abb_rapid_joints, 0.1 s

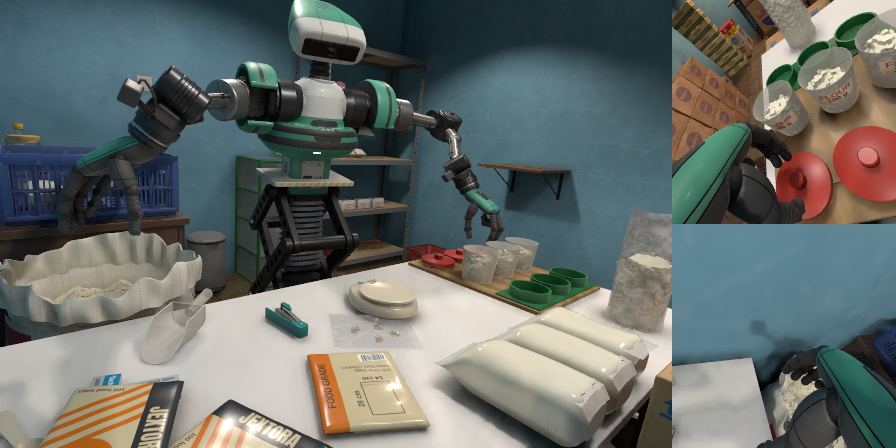R joints 82 53 -69 53 41 -102 119, 554 -589 932, 15 -9 -98, -53 -85 -1, 85, tips 15 -3 124, 21 97 126, 4 97 126, -13 98 122, -27 94 107. L joints 28 87 -48 125 33 -57 79, 431 360 816, -1 0 -100, -93 -36 1, 44, tips 15 -17 124, 23 -76 126, 6 -76 125, -10 -40 66, -21 -39 60. Torso joints 245. Base. Camera 1207 -572 1083, -85 49 -22, 48 87 7
T_ROB_R: MoveAbsJ [81.9,52.6,-69.0,52.6,40.7,-101.6,119.5], vmax, fine, tool0;
T_ROB_R: g_MoveTo 84.6;
T_ROB_R: Set_thumb [14.9,-2.9,124.2];
T_ROB_R: Set_index [20.8,96.8,125.5];
T_ROB_R: Set_middle [4.0,96.7,125.7];
T_ROB_R: Set_ring [-13.0,97.6,122.0];
T_ROB_R: Set_little [-26.8,94.2,107.2];
T_ROB_L: MoveAbsJ [27.9,86.6,-48.0,124.6,32.6,-57.0,79.2], vmax, fine, tool0;
T_ROB_L: g_MoveTo 44.4;
T_ROB_L: Set_thumb [15.2,-17.0,124.4];
T_ROB_L: Set_index [23.5,-76.4,125.6];
T_ROB_L: Set_middle [6.4,-76.4,125.2];
T_ROB_L: Set_ring [-10.1,-40.5,66.2];
T_ROB_L: Set_little [-21.4,-39.1,59.6];
Set_torso [245.1];
Set_base [0.0,0.0,0.0];

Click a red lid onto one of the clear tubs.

T_ROB_R: MoveAbsJ [81.9,52.6,-69.0,52.7,40.7,-101.6,119.5], vmax, fine, tool0;
T_ROB_R: g_MoveTo 85.0;
T_ROB_R: Set_thumb [15.0,-3.0,124.9];
T_ROB_R: Set_index [20.9,96.9,125.5];
T_ROB_R: Set_middle [4.1,96.6,125.7];
T_ROB_R: Set_ring [-13.0,97.8,122.0];
T_ROB_R: Set_little [-27.3,96.8,105.9];
T_ROB_L: MoveAbsJ [27.6,85.7,-48.2,123.8,31.9,-56.9,79.1], vmax, fine, tool0;
T_ROB_L: g_MoveTo 37.6;
T_ROB_L: Set_thumb [15.2,-19.0,124.3];
T_ROB_L: Set_index [23.5,-74.4,125.6];
T_ROB_L: Set_middle [6.4,-75.4,125.2];
T_ROB_L: Set_ring [-10.1,-39.5,66.2];
T_ROB_L: Set_little [-20.4,-39.1,59.6];
Set_base [0.1,0.1,0.0];
